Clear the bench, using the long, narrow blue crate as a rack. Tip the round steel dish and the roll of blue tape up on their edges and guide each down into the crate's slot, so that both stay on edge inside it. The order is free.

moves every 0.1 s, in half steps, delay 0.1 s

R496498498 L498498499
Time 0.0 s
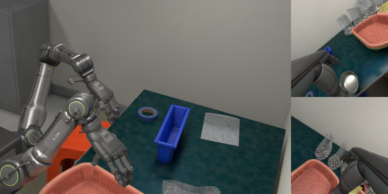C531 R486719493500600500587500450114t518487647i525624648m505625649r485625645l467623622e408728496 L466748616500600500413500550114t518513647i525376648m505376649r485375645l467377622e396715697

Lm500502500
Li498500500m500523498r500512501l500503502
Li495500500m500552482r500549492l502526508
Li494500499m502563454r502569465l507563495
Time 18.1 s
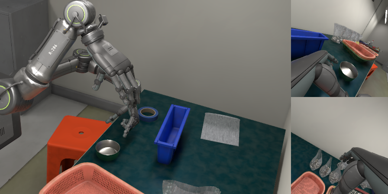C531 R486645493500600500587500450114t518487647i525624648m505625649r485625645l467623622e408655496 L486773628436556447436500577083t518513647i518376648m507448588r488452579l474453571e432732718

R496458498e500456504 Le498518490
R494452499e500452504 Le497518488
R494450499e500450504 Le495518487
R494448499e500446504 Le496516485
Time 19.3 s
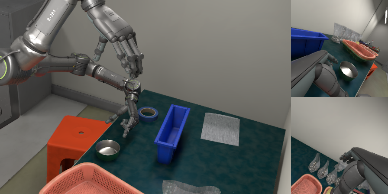C531 R486620493500600500587500450114t518487647i525624648m505625649r485625645l467623622e408630496 L486774629436556447436500577083t518513647i518376648m507448588r488452579l474453571e428734712

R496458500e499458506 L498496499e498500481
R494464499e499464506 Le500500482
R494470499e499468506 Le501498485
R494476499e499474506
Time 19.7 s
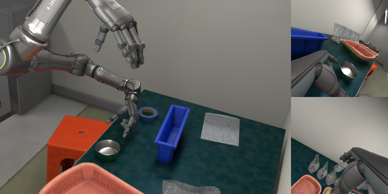C531 R486613493500600500587500450114t518487647i525624648m505625649r485625645l467623622e408622496 L486774628436556447436500577083t518513647i518376648m507448588r488452579l474453571e427733709

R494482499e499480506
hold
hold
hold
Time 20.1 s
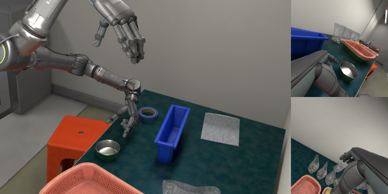C531 R486610493500600500587500450114t518487647i525624648m505625649r485625645l467623622e408620496 L486774628436556447436500577083t518513647i518376648m507448588r488452579l474453571e427733708

L505494476500508500500
L516494450500518500500
L525494421500528500500
R497500496 L528498409500532500500
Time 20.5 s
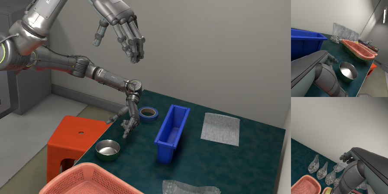C531 R486610493500600500587500450114t518487647i525624648m505625649r485625645l467623622e408620496 L487773626434556449439500579083t518513647i518376648m507448588r488452579l474453571e430735705

L523508411501530498500
L512522426501524498500
L494544448501516498500
L478560467
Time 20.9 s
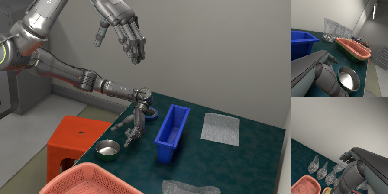C531 R487610492500600500587500450114t518487647i525624648m505625649r485625645l467623622e408620496 L491776611426556462454500589083t518513647i518376648m507448588r488452579l474453571e442748684

L467556477
L463540480
L466520483
L471508486
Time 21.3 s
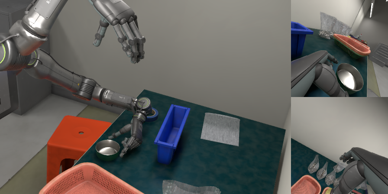C531 R486610493500600500587500450114t518487647i525624648m505625649r485625645l467623622e408620496 L486785606425556464456500590083t518513647i518376648m507448588r488452579l474453571e438754681

hold
hold
hold
Lt500498501i499507502
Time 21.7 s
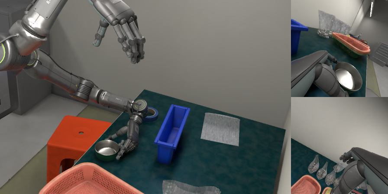C531 R486610493500600500587500450114t518487647i525624648m505625649r485625645l467623622e408620496 L484786605426556464456500590083t518513647i518376648m507448588r488452579l474453571e437755682

Lt500495501i499510501
Lt500492501i500512501
Lt500490501i500511500
Lt500490500i500510500
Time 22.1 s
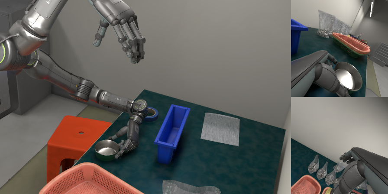C531 R486610493500600500587500450114t518487647i525624648m505625649r485625645l467623622e408620496 L484786605426556464456500590069t518506648i518389649m507448588r488452579l474453571e437755682

Lt500496500i500499500
Lt500505499i500502501m500500499r500500499l501500499
Lt500503500i500505501m500500496r500500496l501500497
Lt500497501i500510500
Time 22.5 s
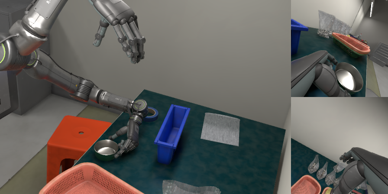C531 R486610493500600500587500450114t518487647i525624648m505625649r485625645l467623622e408620496 L484786605426556464456500590067t518505649i518393650m507448587r488452577l475453570e437755682

Lm500500496r500500496l501500497
Lm500500496r500500497l501499497
Lt500495500i501504500m500500496r500500497
Li501505500m500500496r500499497l500500497
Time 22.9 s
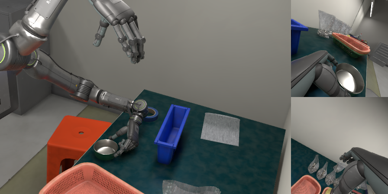C531 R486610493500600500587500450114t518487647i525624648m505625649r485625645l467623622e408620496 L484786605426556464456500590063t518503649i517397649m507448582r488452573l475453566e437755682

L496494498m500500496r500499497l500500497
L491486496m500499497r500499497
L487478496r500499498l500499498
L485474495t501495501r499498499
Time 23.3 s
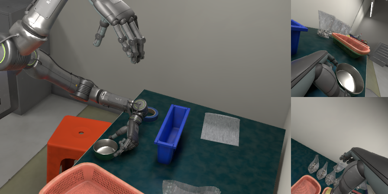C531 R486610493500600500587500450114t518487647i525624648m505625649r485625645l467623622e408620496 L483785605426556464456500590063t517503648i518398649m507447577r488451570l475453563e437755682

L485474495m500500501l500499500
hold
hold
hold
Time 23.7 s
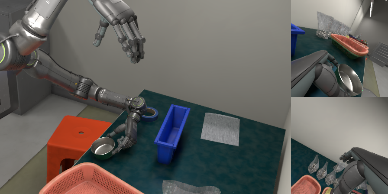C531 R486610493500600500587500450114t518487647i525624648m505625649r485625645l467623622e408620496 L481781604426556464456500590062t518502649i518398649m507447578r488450569l474451563e436753684

hold
hold
L495492496503504493500
L491486491507508486500t501491501i500510500m500500501r500501501l501500501
L487478485510514474500t502483501i501517499m501500500l501500500
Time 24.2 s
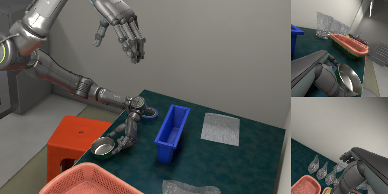C531 R486610493500600500587500450114t518487647i525624648m505625649r485625645l467623622e408620496 L481781604427559466458500591061t518502649i518399649m507447578r488450569l474451563e436753684

L483472481514518467500t501480501i501519499m500500498r500500499l500500499
L479472479514520462500t501480500i502520498r500499497l500499498
L475472479515520460500t500482498i501513498m500500497
L472474480513520460500i500506499r500499498
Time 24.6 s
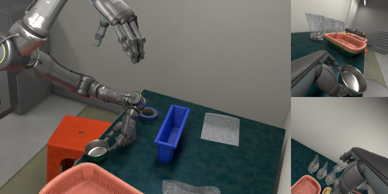C531 R486610493500600500587500450114t518487647i525624648m505625649r485625645l467623622e408620496 L479778601436573477467500594033t519483649i519417648m507447576r488450568l474451562e438751685

L471476482511522459500i500493501
L468478482509522458500t499505500i499486502m500501509r500502508l501502507
L468480484508522460500t499510500i499484501
L476486490505514471500t499512500i499487500
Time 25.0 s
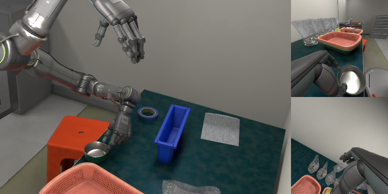C531 R486610493500600500587500450114t518487647i525624648m505625649r485625645l467623622e408620496 L475775599453588490479500598033t518479648i518409649m508448580r488451572l474452565e438750686

L487492496503508484500t500508500m500500506r500500502l500500502
Lr500500502l500500502
Lr500500502
Lr500500502
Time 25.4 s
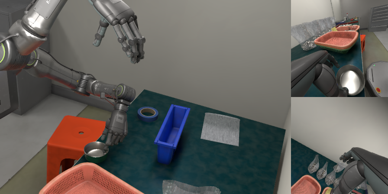C531 R486610493500600500587500450114t518487647i525624648m505625649r485625645l467623622e408620496 L474774598462592494484500599048t518489648i518399649m508448588r488451576l474453569e438750686

L498498499499500502500t500501500r500501502l501501501
L501498503498496508500t500504500i500496500
L505498507495494515500t500507500i500492500
L511498510492490525500t500510500i500490500
L515498514491488533500t500511500i500489500
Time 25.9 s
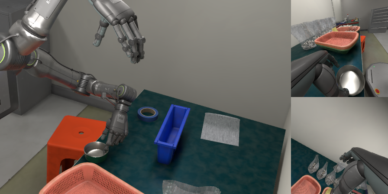C531 R486610493500600500587500450114t518487647i525624648m505625649r485625645l467623622e408620496 L474774599459591492482501598054t518493648i518395649m508448588r488452579l475454571e438750687

L517498515491486538500t500511500i500490500
L516500517490484539500t500511500i500490500
L516500517490484539500t500509499i500492499
L514500516490484539500
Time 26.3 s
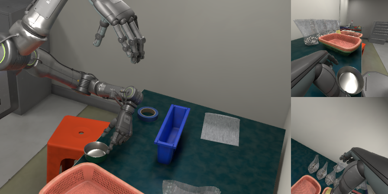C531 R486610493500600500587500450114t518487647i525624648m505625649r485625645l467623622e408620496 L476774601442580483475502597075t518508648i518381649m508448588r488452579l475454571e439749687

L514500516491486538500
L512502512490488535500
L509502509493490528500
L505500507495492520500
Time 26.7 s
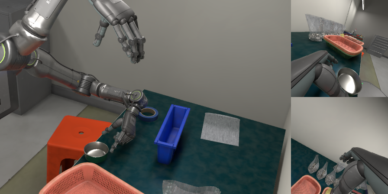C531 R486610493500600500587500450114t518487647i525624648m505625649r485625645l467623622e408620496 L479774603426562472465501594083t518513647i518376648m508448588r488452579l475454571e439750685

hold
hold
hold
L489516495500500500500
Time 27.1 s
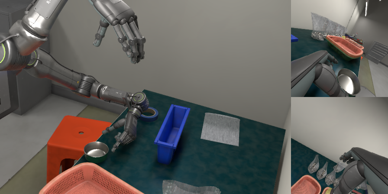C531 R486610493500600500587500450114t518487647i525624648m505625649r485625645l467623622e408620496 L479773604423556469463500593083t518513647i518376648m508448588r488452579l475454571e439751685

L482538491
L472556489
L467562486
L462550486
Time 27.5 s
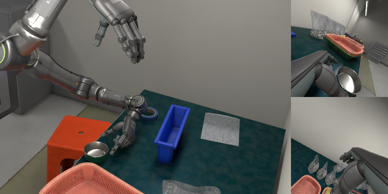C531 R486610493500600500587500450114t518487647i525624648m505625649r485625645l467623622e408620496 L477779603423556469463500593083t518513647i518376648m508448588r488452579l475454571e436754683

L463532484
L466514488
L472504489
hold
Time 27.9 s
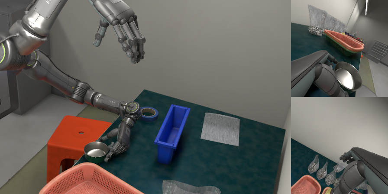C531 R486610493500600500587500450114t518487647i525624648m505625649r485625645l467623622e408620496 L471786600423556469463500593083t518513647i518376648m508448588r488452579l475454571e431759682

hold
hold
Lt500498501i500502501
Lt500495501i500505501
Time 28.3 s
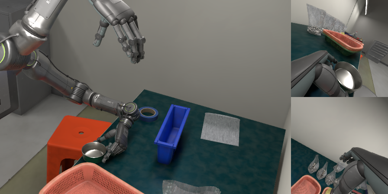C531 R486610493500600500587500450114t518487647i525624648m505625649r485625645l467623622e408620496 L470786600423556469463500593083t518513647i518376648m508448588r488452579l475454571e430760682

Lt500492501i500508501
Lt500490501i500509501
Lt500490500i500509500
Li500510500
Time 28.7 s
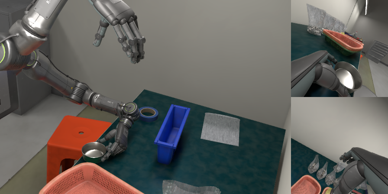C531 R486610493500600500587500450114t518487647i525624648m505625649r485625645l467623622e408620496 L470786600423556469463500593069t518504648i518386649m508448588r488452579l475454571e430760682

Li500501500
Lt500507499i500501500
L496496498t501501502i501505501m500500497r500500497l500499498
Lt501495501i501512500m500500496r500500496l501500497
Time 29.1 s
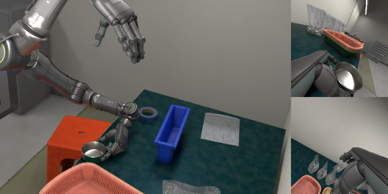C531 R486610493500600500587500450114t518487647i525624648m505625649r485625645l467623622e408620496 L470786600423556469463500593066t518504649i518392649m508448587r488452578l475453570e430760682

Lt500492500m500500496l501500497
Lm500500496r500500496l501499497
Lt500493500m500500496l501499497
Lm500500496r500500497l500500497
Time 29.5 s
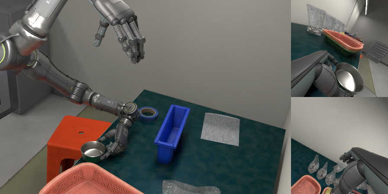C531 R486610493500600500587500450114t518487647i525624648m505625649r485625645l467623622e408620496 L469786599423556469463500593062t517502648i518396649m508448582r488452573l475453566e430760682

Lt501493501m500500496r500499497l500500497
hold
Lm500499498r500499498l500499498
hold
Lm500499499r500498498l500499499
